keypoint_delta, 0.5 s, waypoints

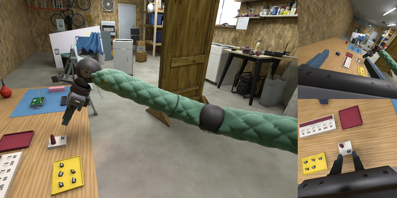R -297 348 555, -45 88 -17, -36 0 93, 30. L -311 143 -10, -52 7 85, 84 -14 53, 110. Camera 443, 2 41 91, 100 -5 0

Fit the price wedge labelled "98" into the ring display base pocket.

R505489502502500501502500501 L500500500
